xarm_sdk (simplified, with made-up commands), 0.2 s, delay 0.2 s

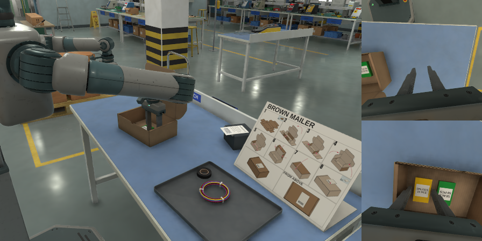R 580 -68 28, 0 0 -100, -3 100 0, 67. L 571 330 142, 0 -1 -100, -3 100 -1, 40. Base. Camera -145 -1063 684, 61 67 -43, 74 -67 1
right.set_servo_cartesian([579.7, -67.8, 28.1, -180.0, 0.0, -178.3])
right.set_gripper_position(445)
left.set_servo_cartesian([571.5, 330.1, 141.5, -179.6, -0.1, -178.4])
left.set_gripper_position(263)
base.move(0.0, 0.0, 0.0)

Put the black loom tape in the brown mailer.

right.set_servo_cartesian([577.3, -80.2, 119.5, -180.0, 0.1, -181.3])
left.set_servo_cartesian([571.4, 330.3, 141.5, -179.7, -0.1, -178.4])
